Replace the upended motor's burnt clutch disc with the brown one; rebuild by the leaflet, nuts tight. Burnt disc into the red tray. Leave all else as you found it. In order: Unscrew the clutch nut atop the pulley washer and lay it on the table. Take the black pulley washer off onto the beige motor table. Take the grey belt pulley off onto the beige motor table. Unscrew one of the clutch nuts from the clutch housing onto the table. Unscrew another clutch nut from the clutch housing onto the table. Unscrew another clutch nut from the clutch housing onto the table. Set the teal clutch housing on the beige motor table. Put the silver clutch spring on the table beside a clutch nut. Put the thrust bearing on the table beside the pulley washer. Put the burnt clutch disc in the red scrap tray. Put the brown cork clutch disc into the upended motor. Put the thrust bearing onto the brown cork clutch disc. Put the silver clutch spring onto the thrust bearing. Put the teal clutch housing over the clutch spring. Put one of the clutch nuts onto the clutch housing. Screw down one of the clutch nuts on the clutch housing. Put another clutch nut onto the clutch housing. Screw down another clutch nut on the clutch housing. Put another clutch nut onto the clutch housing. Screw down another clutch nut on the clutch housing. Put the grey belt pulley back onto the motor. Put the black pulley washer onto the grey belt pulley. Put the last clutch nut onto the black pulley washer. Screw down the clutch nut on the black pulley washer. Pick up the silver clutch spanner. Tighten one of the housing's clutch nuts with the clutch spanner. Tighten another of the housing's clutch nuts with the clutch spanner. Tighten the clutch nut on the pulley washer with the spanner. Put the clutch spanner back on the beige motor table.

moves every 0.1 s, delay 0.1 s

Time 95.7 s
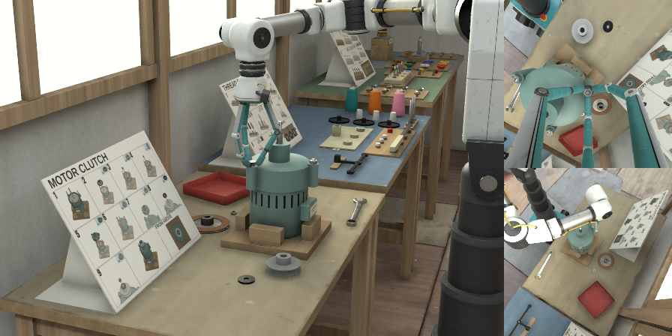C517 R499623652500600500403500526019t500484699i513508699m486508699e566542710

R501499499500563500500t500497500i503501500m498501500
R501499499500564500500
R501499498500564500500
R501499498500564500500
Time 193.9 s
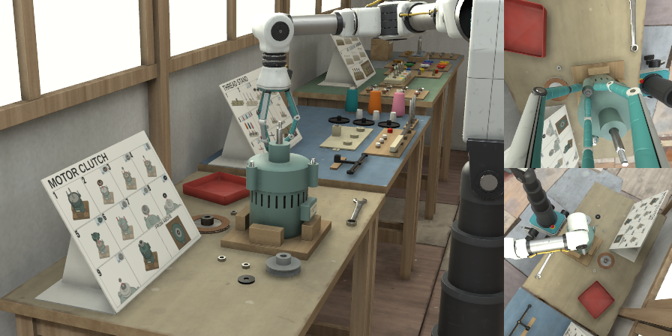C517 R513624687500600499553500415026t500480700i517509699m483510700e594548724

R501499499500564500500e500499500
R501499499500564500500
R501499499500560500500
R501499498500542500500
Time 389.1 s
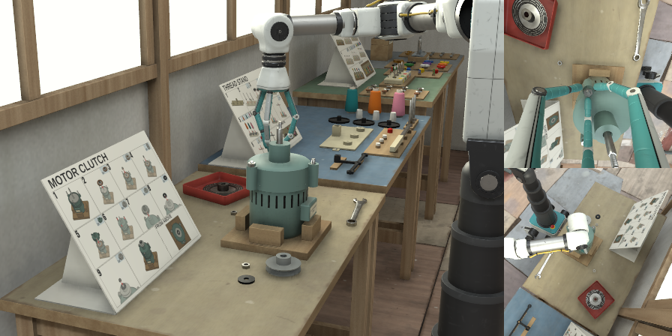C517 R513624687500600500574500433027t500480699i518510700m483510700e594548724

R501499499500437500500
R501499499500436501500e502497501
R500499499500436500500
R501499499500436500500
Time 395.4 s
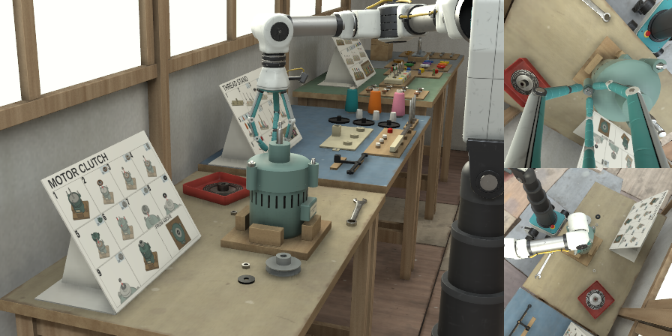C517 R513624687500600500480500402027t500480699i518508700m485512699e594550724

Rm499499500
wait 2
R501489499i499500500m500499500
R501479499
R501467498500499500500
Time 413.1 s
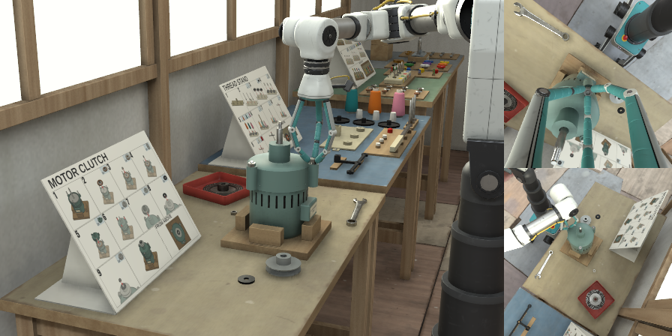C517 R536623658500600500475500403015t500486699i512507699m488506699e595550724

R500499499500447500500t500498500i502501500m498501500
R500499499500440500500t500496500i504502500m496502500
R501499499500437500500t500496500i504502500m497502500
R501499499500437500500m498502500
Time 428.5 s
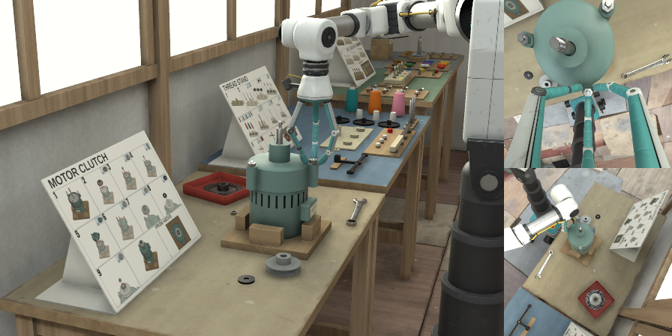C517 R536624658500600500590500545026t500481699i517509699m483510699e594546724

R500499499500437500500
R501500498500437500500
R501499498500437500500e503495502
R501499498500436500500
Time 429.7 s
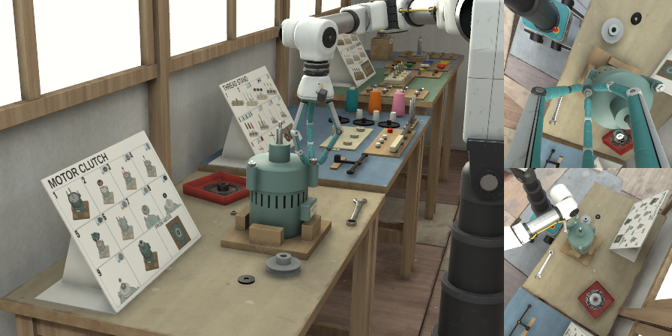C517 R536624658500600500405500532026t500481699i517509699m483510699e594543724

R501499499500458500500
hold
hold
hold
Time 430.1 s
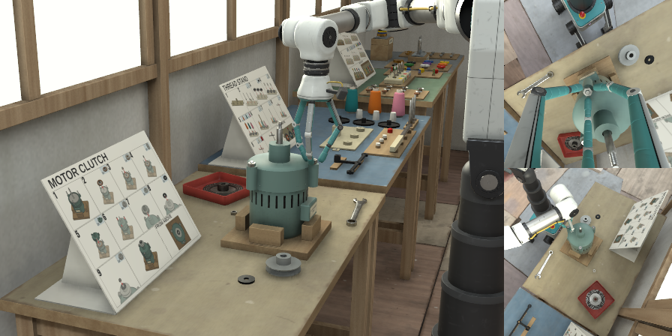C517 R536624658500600500403500478026t500481699i517509699m483510699e594542724

hold
R501500498500486500500
R501500498500475500500
R501500498500477500500
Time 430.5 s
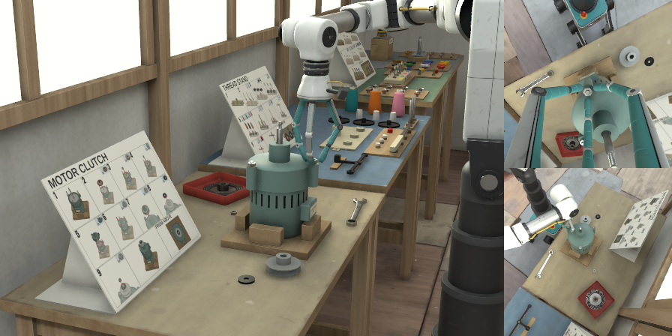C517 R536624658500600500404500473026t500481699i517509699m483510699e594542724

hold
R501499499501496500500
hold
hold
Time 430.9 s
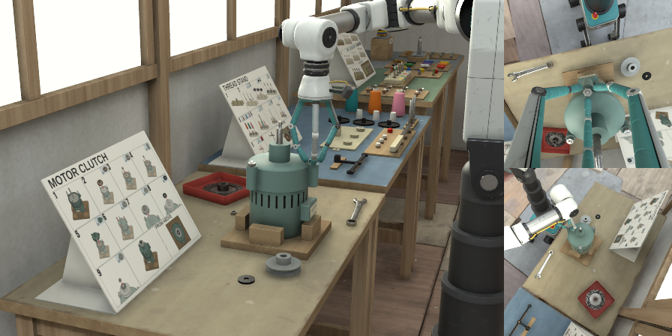C517 R536624658500600500411500454026t500481699i517509699m483510699e594542724

R500499498500502500500t500501500i499499500m502499500
R500499498500506500500t500504500i497498500m504498500
R500499499500515500500
R501499499500526500500t500504500i497498500m504498500
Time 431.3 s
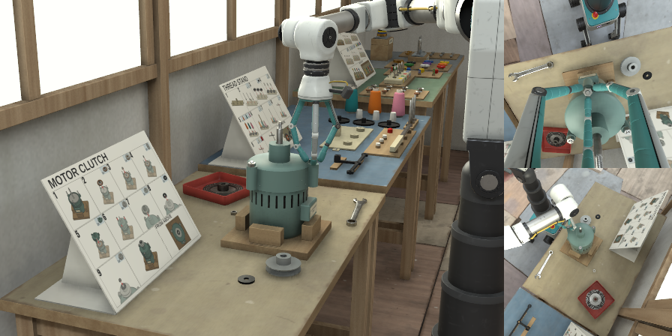C517 R536624658500600500410500456023t500482699i515509699m485509699e593542724

R501499499500542500500t500504500i497498500m504498500
R501499498500555500500i497498500m504498500e503501501
R500499498500563500500t500499500i496498500m499500500
R500499498500565500500t500503499i496499499m504496498
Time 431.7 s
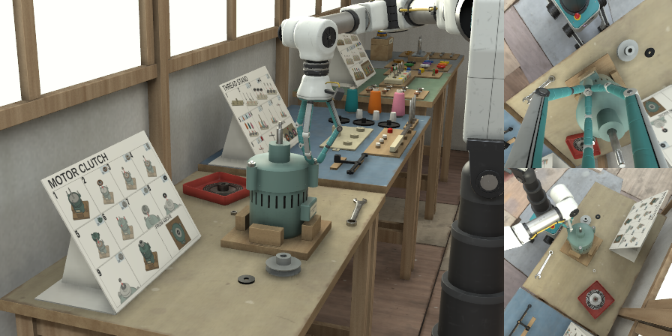C517 R536624658500600500400500500015t500486699i513506699m488508700e594543724

R501499499500566500500t500508497i491496496m509493496
R501499499500567500500t500512496i488494495m515490494e504501501
R501499499500567500500
R501499499501567500500
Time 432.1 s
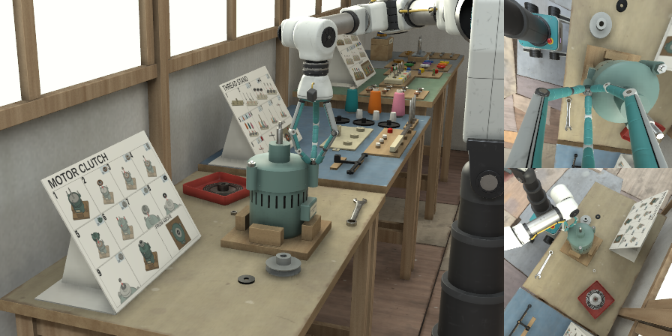C517 R536624658500600500431500572013t500487699i511506699m489507699e594544724

R501498499501566500500i488494495m513491494
R500498498500566500500m512491495
R500498498500567500500e503500501
R501498499500567500500
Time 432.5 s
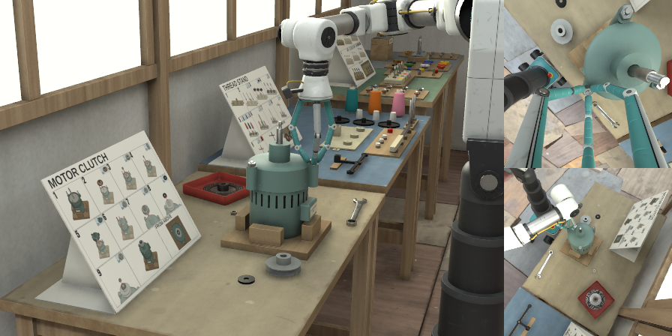C517 R536624658501600500505500600013t500487699i511506699m489507699e594545724

R501498498501567500500
R501498498501567500500
R501498498500567500500
R501498498500567501500t500509497m512490494
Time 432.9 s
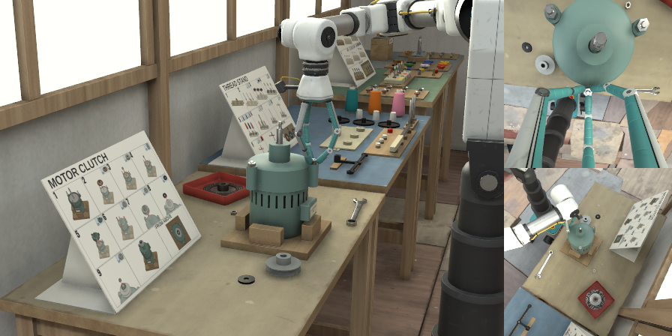C517 R536624658501600500577500564013t500487699i511506699m489507699e594545724

R501498499500566500500
R501498498501566500500e503501501
R500498498500567500500
R500498498500567500500
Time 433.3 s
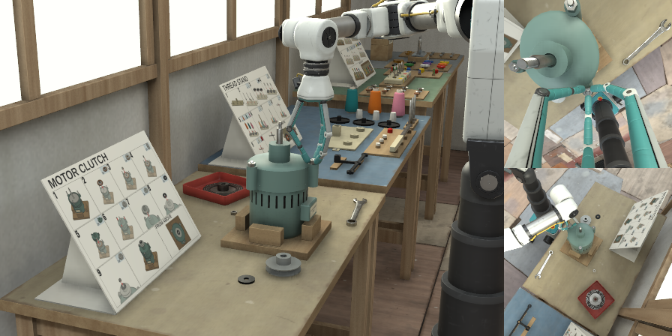C517 R536624658500600499599500488013t500487699i511506699m489507699e595547724

R500498498500567500500
R500498498500567500500e503502501
R500497498501567500500
R500497499500566500500
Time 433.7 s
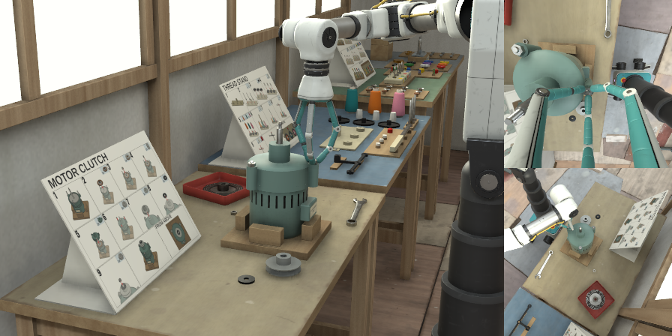C517 R536624658500600499559500419013t500487699i512505699m490507699e595548724

R500497499500566500500i487495495m511490495
R500497499500563500500
R500497498500544500500
R500498498500523500500e502496501
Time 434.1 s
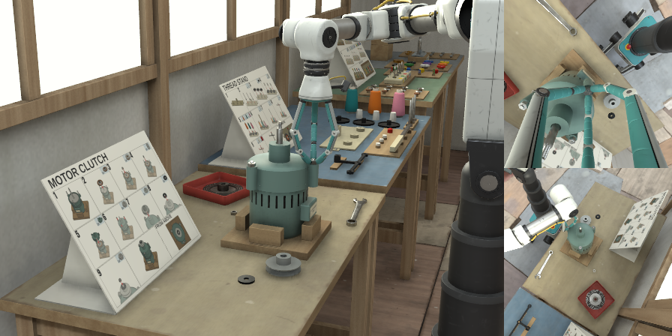C517 R536624658500600500483500402013t500487699i511506699m489507699e595550724

hold
hold
hold
R500497499500497500500t500507498i490496497m509493497
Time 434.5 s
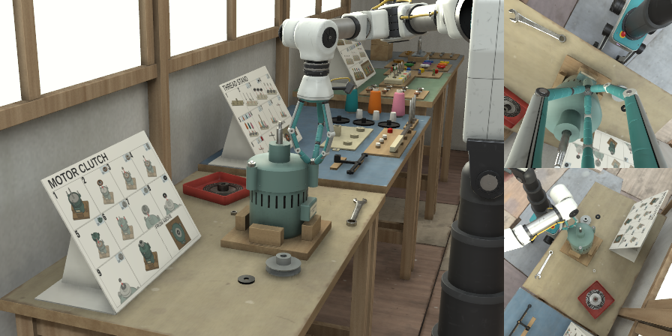C517 R536624658500600500463500407013t500487699i511506699m489506699e595549724

R500497499500493500500t500502499i497499499m503498499
R500497499500484500500t500499500i501500500m499500500
R501498499500474500500t500499500i501500500m499501500
R501499499501460500500t500498500i501501500m498501500
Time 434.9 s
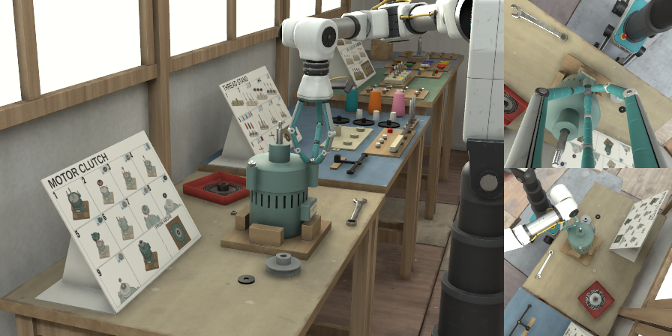C517 R536624658500600500468500405014t500486699i512506699m489506699e595549724

R501500499501448500500t500498500i502501500m497502500
R501500499500440500500t500497500i503502500m497502500
R501499499500437500500i502501499
R501499499500436500500m498501500
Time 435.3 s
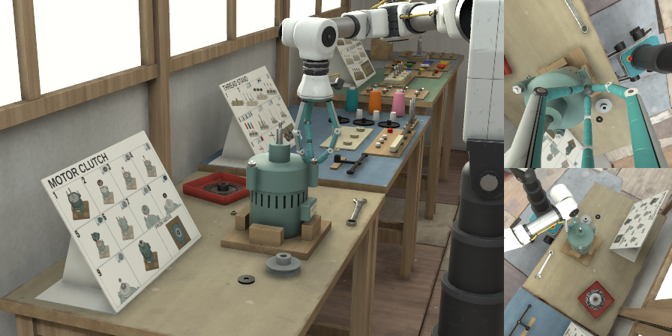C517 R536623658500600500527500404021t500483699i515508699m486508699e595549724

R501499498500436500500t500499500i501501500m498501500e503495502
R501500498500437500500
R501499498500437500500t500499501i501501501m499501500
R501499499500437500500
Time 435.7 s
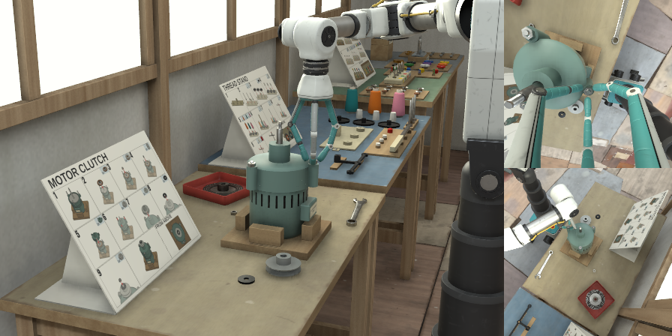C517 R536623658500600500587500451025t500481699i516509699m483509699e595547724

R501499499500436501500t500499500e504495502
R500499499500436501500
R501499498500436500500
R501499498500437500500
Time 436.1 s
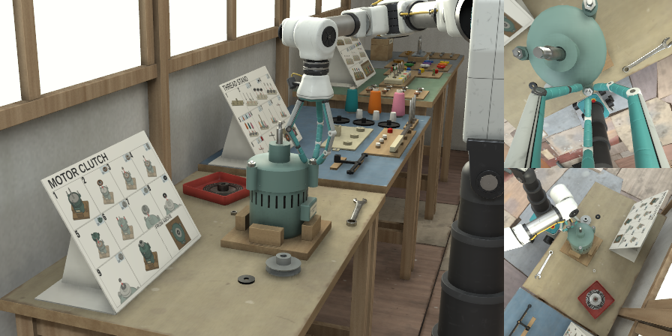C517 R536623658500600500596500527026t500480699i517510700m483510700e595546724

R501499499500437500500
R500499499500436500500e503495502
R501499499500436500500
R500499498500436500500
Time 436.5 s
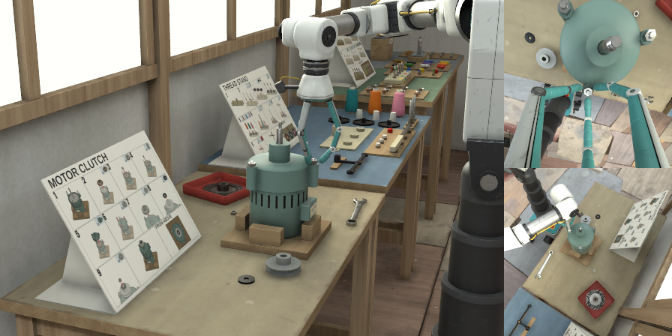C517 R536623658500600500550500587027t500480699i517510700m483510700e594545724

R501500498500437500500
R500499499500437500500
R500499499500436500500e503495502
R500499499500436500500
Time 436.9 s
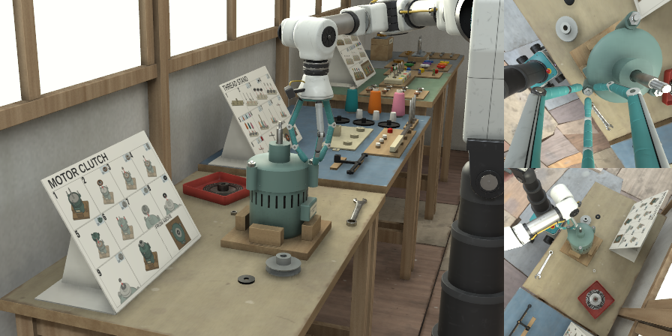C517 R536623658500600500474500597027t500480699i517510700m483510700e594544724

R501499498500436500500
R501500498500437500500
R501499499500437500500
R501499499500437500500e503494502
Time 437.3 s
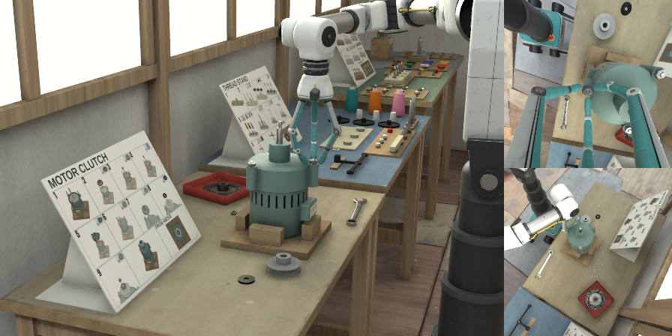C517 R536623658500600500414500550027t500480699i517510700m483510700e594543724

R501499499500440500500
R501499499500458500500
R501499498500478500500
hold
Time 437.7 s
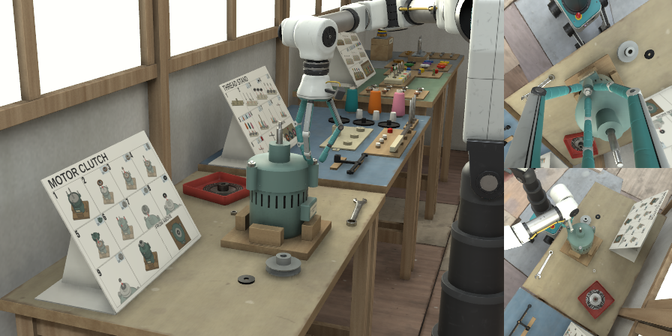C517 R536623658500600500402500482027t500480699i517510700m483510700e594541724

hold
hold
R500500499500503500500t500502500i497499500m502499500
R500500499500507500500t500504500i495497500m504498500
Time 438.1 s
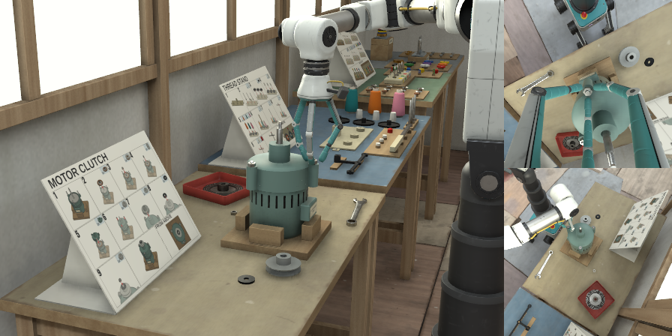C517 R536623658500600500403500476027t500480699i517510700m483510700e593541724

R500499499500515500500
R501499499500526500500t500504500i496497500m504498500
R501499499500541500500t500504500i495497500m504497500
R501499499500555500500t500504500i499500500m504497500
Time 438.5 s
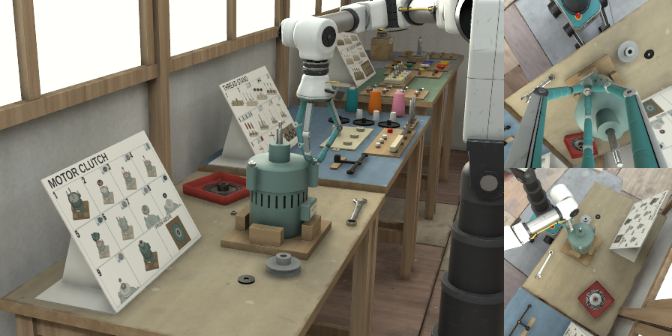C517 R536623658500600500400500492017t500484699i512507700m487508699e594542724

R501500499501563500500t500502499i495498498m503498498
R501500499501567500500t500506498i490495496m508495496e503502501
R500500498500567500500t500510496i485492494m513492494
R500499498500568500500i484492494m513491495
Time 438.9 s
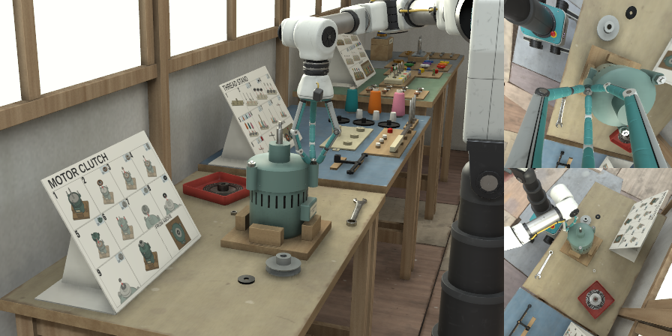C517 R536623658500600500420500560015t500486699i512506700m489507699e594543724

R501499499500567500500
R501499499500567500500i486492494e504501501
R501499498500567500500
R501499498501568500500
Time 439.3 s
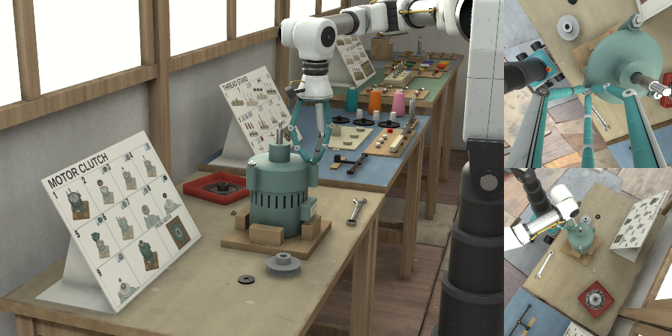C517 R536624658501600500490500599013t500487698i511506699m489507699e594544724

R501500498501568500500
R500500498500567500500
R501500498500567500500e504501501
R501499498500567500500
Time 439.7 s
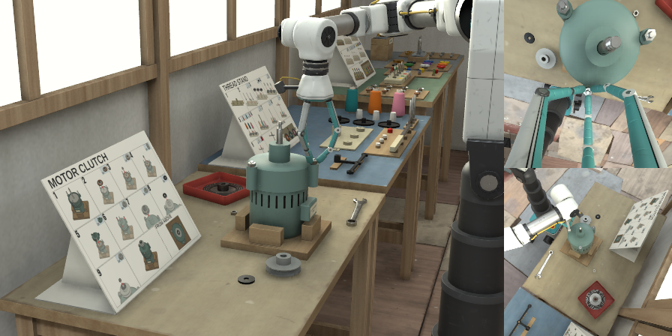C517 R536623658501600500559500581013t500487698i511506699m489507699e594546724

R500499498501568500500
R500500498501568500500
R500500498500567500500
R500500498500567500500
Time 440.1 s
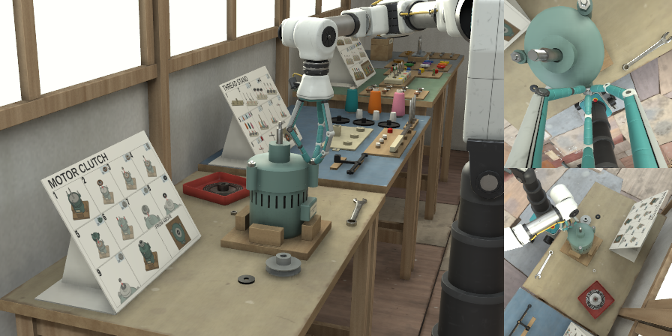C517 R536624658500600500600500501012t500488698i511506699m489507699e594546724

R500500499500567500500e504501501
R500500498500568500500
R500500498500568500500
R500500499500564500500
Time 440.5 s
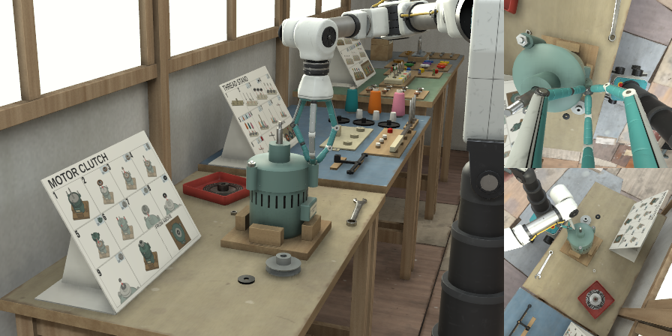C517 R536624658500600500569500428013t500487698i511506699m489507699e595547724

R500500499500544500500
R500500499501522500500
R501500499501507500500i484494494m511492495
hold
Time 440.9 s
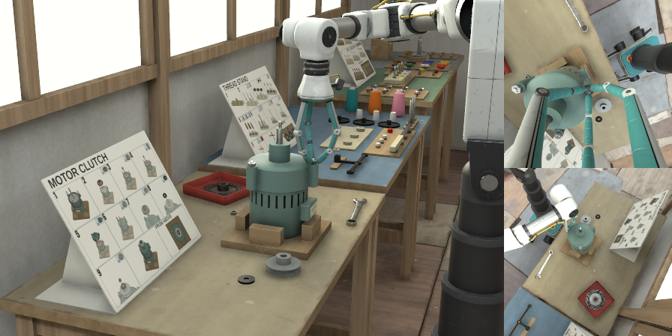C517 R536624658500600500517500401013t500487698i512505699m490507699e595549724

hold
Rt500506499i487496496m508493497
Rt500502500i496499499m503498499
Rt500499500i501500500m499500500
Ri501500500m499500500
Rt500498500i501501500m499501500
Rt500498500i502501500m498501500
Rt500496500i503502500m497501500
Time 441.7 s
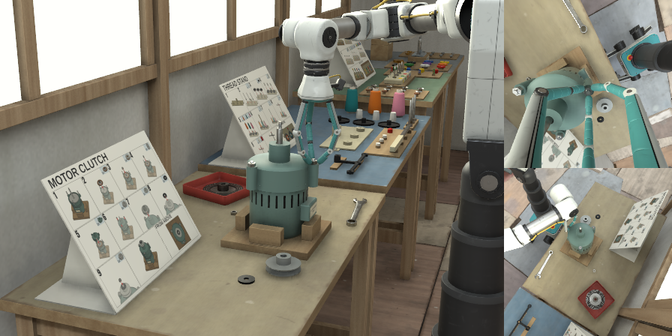C517 R536624658500600500516500401018t500485699i514506700m488509699e595549724

Rt500498500
Ri502502500m497501500
Rt500499501m497500500
Ri500502500
hold
Rt500499500
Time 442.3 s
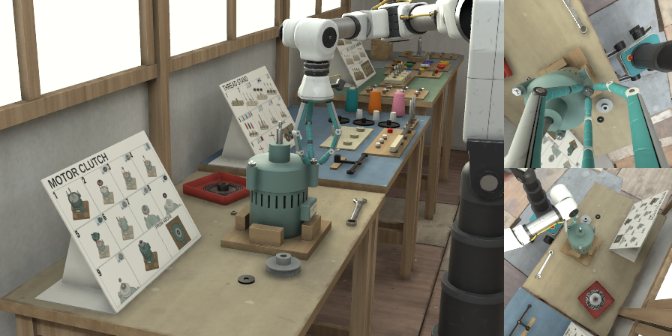C517 R536624658500600500516500401026t500481700i517509700m483510699e595549724

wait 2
R500490498t500495500i504502499m496502500
R500480498t500491500i508504499m492504500
R500471497500499500500m493504500
R499469495500497500500
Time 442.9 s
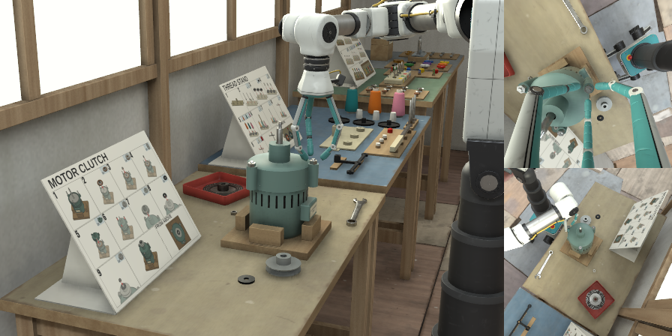C517 R536621658500600500516500401035t500475700i520512699m480512699e595548724

R497475491500492500500
R495485485500486500500
R493495480500482500500
R491500478500479500500e481500492
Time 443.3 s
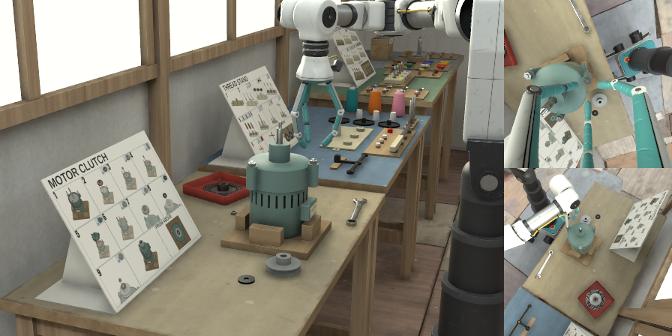C517 R535612655500600500527500404044t500471700i525514699m476514700e591545723

R491503476500477500500e479501490
R490504476500477500500e479500490
R491505476500477500500e480503489
R491504476500477500500
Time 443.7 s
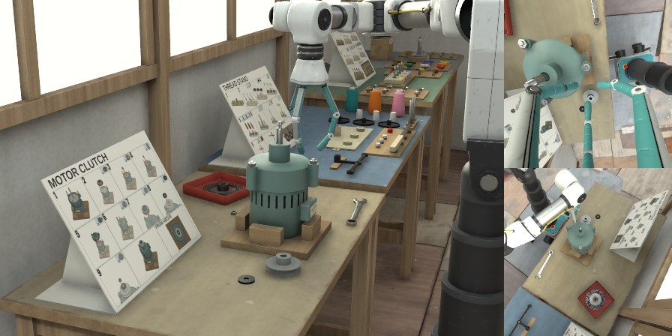C517 R531613647500600500552500415044t500471700i525514699m476514700e583546720

R491505476500477500500
R491506477500477500500
R492508478500477500500
R493510480500477501500
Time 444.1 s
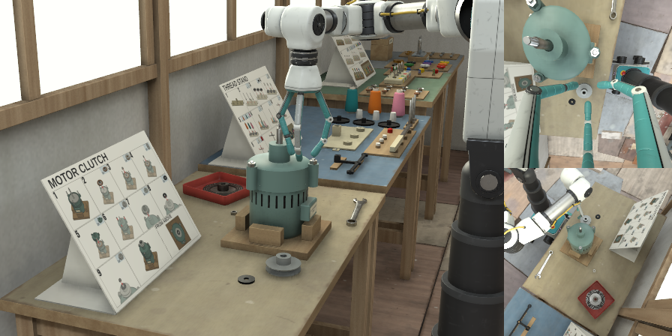C517 R527615639500600500574500433044t500471700i525514699m476514700e575547715

R493512480500476501500
R493514481500477501500
R493516482500477500500
R494517483500477500500
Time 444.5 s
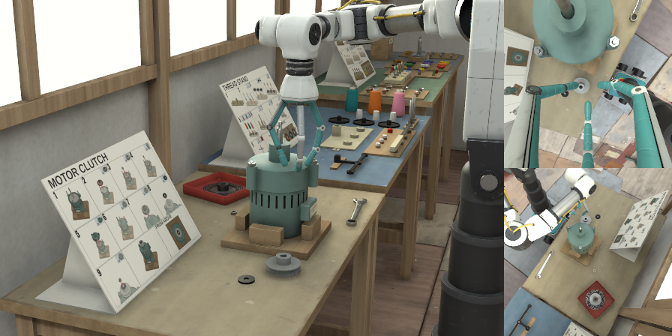C517 R524620633500600500590500457044t500471700i525514699m476514700e568549710

R494517483500477500500
R494517484500477500500
R495518484500477500500
R495519485500477501500
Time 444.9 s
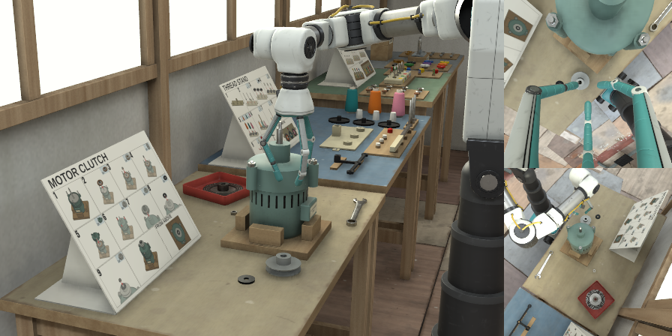C517 R522627627501600500599499484044t500471700i525514699m476514700e564552706

R495519486500477501500
R495520487500477501500
R495520487500477500500
R496521488500477500500
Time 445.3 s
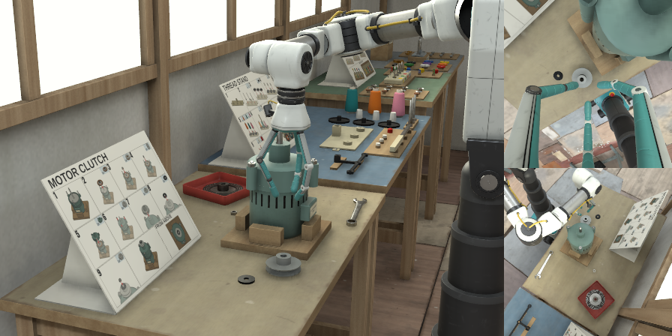C517 R520634622500600500599500513044t500471700i525514699m476514700e560555702

R497521489500477500500
R497521491499477500500e496505494
R497521492499477501500
R498521493500477501500
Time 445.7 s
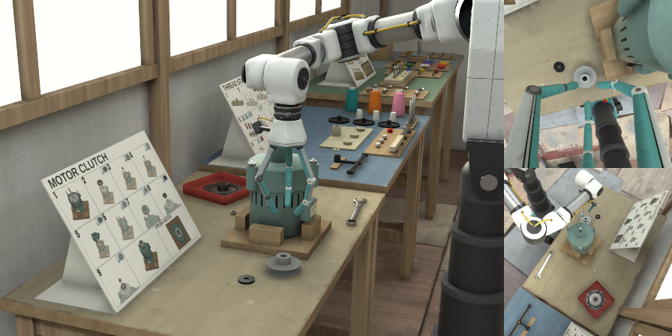C517 R518642619501600500591499541044t500471700i525514699m476514700e558558698

R499521494500476501500
R499521495500477500500
R499521497500477500500
R500522497500477500500
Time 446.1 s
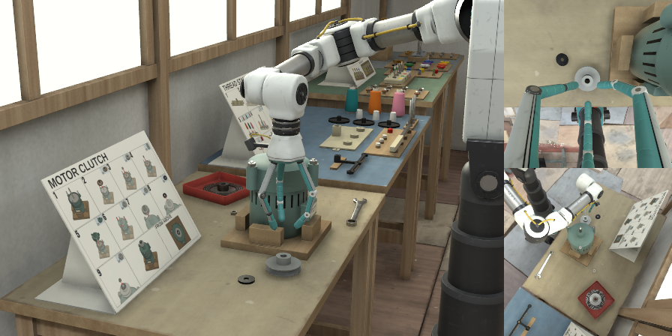C517 R518649617500600500576500565044t500471700i525514699m476514700e556560696

R500523498500479500500
R501525498500482500500
R501525499500488501500
R501524498500493501500
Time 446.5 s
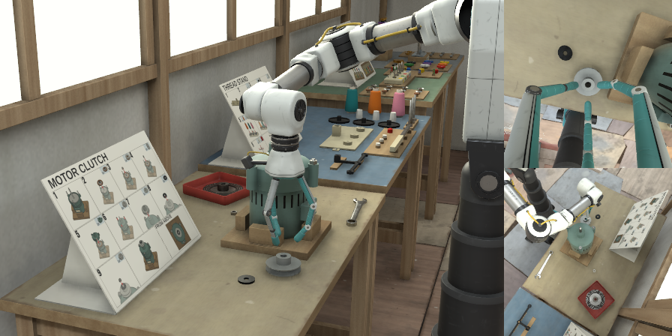C517 R517658617501600500557499582044t500471700i525514699m476514700e556563694

R501516499
hold
R500501499
hold
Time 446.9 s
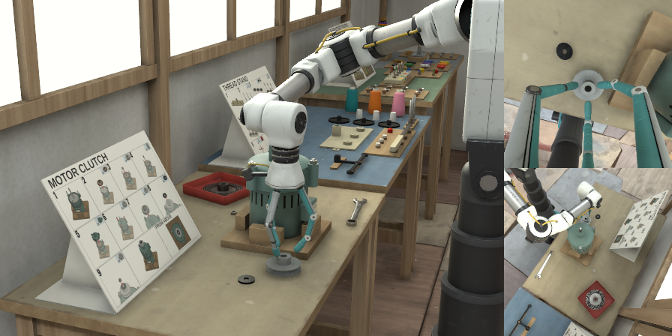C517 R517663617500600500554500584044t500471700i525514699m476514700e556566693

hold
R500505499
R500511499
R501515499
R501514499
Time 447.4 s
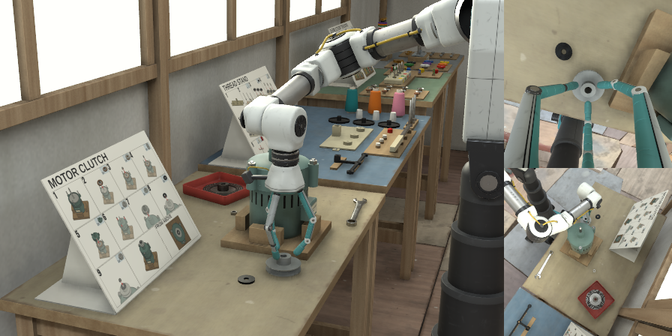C517 R517665617500600500554500584044t500471700i525514699m476514700e556567693

R501509499
hold
hold
hold
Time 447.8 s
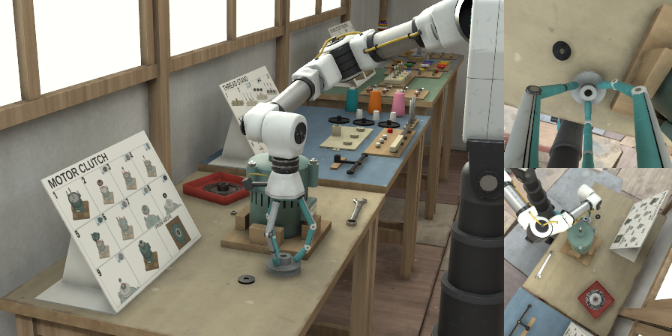C517 R517669617500600500554500584044t500471700i525514699m476514700e557569692

Rt500503500i498499500m502499500
Rt500505500i496498500m504498500
Rt500505500
Rt500505500i496498500m504498500
Rt500505500i496498500m504497500
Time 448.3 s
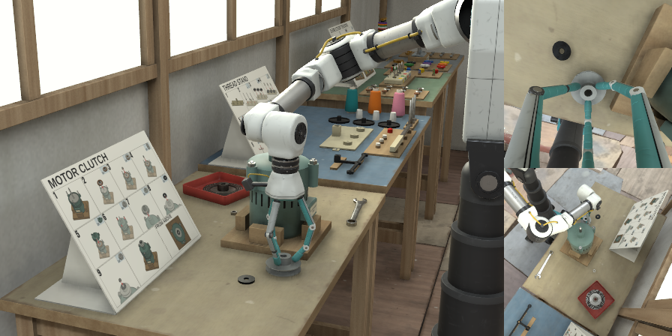C517 R517669617500600500554500584035t500476700i521512699m479512699e557569692

Rt500505500m504497500
Rt500501500i500501500m504497500
Rt500505498i494497498m506497498
Rt500510496i488493496m512493495
Ri487492496
